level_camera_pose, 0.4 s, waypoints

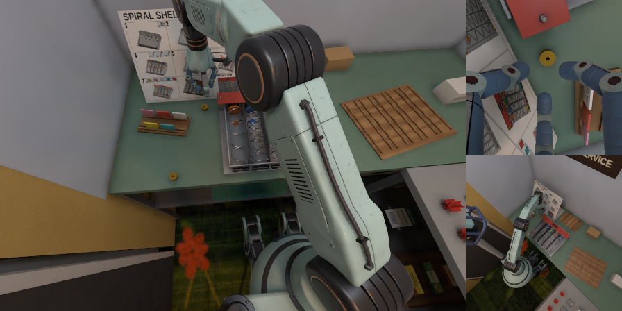R -102 499 505, 1 99 -10, -70 -7 -72, 35, tips 0 -26 147, 22 13 146, -22 13 147. Base. Camera 602, 0 90 43, 100 0 0
R474625376501599490430493428035t500500500i500500500m500500500 B500500500

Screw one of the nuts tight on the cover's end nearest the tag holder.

R471646374503599489451492413035
